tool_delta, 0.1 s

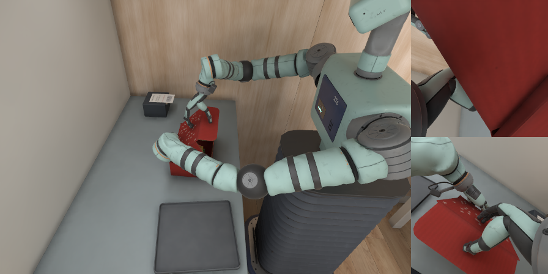R -9 544 702, 32 90 -29, -93 36 7, 61, tips 13 3 104, 18 76 105, 3 76 105. L -125 664 689, -24 93 28, -15 25 -96, 33, tips 12 -16 105, 18 -62 105, 4 -62 105. Base. Camera 720, 1 66 75, 100 -2 0

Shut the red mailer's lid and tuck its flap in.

R499500503496500499499t500501500i500500500m500499500 L500500500t500500500i500500500m500500500
